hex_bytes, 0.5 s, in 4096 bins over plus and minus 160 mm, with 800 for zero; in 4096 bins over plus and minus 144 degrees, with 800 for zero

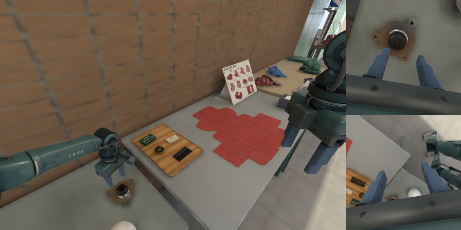R 267 253 250, 0 100 -1, 4 -1 -100, 64. L -224 562 417, 0 100 0, -49 -1 -87, 50. Base. Head -8 32. Camera 684, 0 53 85, 100 0 0

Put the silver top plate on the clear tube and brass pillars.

8008008008008008006A97C57778D57FC8047E47D4800800800800800
